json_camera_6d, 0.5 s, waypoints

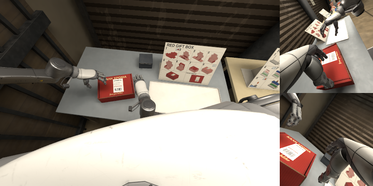R -19 -48 719, -11 -12 99, -17 -98 -14, 89, tips 10 -2 134, 25 104 135, 6 104 135, -12 104 132. L -279 -54 700, 4 45 89, -93 36 -13, 81, tips 11 -3 134, 25 -100 136, 6 -100 136, -12 -100 131. Base. Head -14 65. Camera 807, 0 -42 -91
{"right": {"position": [-0.019, -0.048, 0.719], "rotation": [-0.979, 0.182, -0.089, -0.169, -0.976, -0.136], "gripper": 0.089, "thumb": [0.010, -0.002, 0.134], "index": [0.025, 0.104, 0.135], "middle": [0.006, 0.104, 0.135], "ring": [-0.012, 0.104, 0.132]}, "left": {"position": [-0.279, -0.054, 0.700], "rotation": [0.377, 0.821, -0.428, -0.925, 0.355, -0.133], "gripper": 0.081, "thumb": [0.011, -0.003, 0.134], "index": [0.025, -0.100, 0.136], "middle": [0.006, -0.100, 0.136], "ring": [-0.012, -0.100, 0.131]}, "base": [0.000, 0.000, 0.000], "head": [-0.243, 1.136]}

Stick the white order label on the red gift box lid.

{"right": {"position": [-0.019, -0.048, 0.719], "rotation": [-0.979, 0.181, -0.088, -0.168, -0.976, -0.137], "gripper": 0.089, "thumb": [0.010, -0.002, 0.133], "index": [0.025, 0.104, 0.135], "middle": [0.006, 0.104, 0.135], "ring": [-0.012, 0.104, 0.132]}, "left": {"position": [-0.326, -0.041, 0.670], "rotation": [0.376, 0.819, -0.435, -0.926, 0.353, -0.135], "gripper": 0.083, "thumb": [0.011, -0.001, 0.134], "index": [0.025, -0.101, 0.136], "middle": [0.006, -0.101, 0.136], "ring": [-0.012, -0.101, 0.131]}, "base": [0.000, 0.000, 0.000], "head": [-0.243, 1.136]}
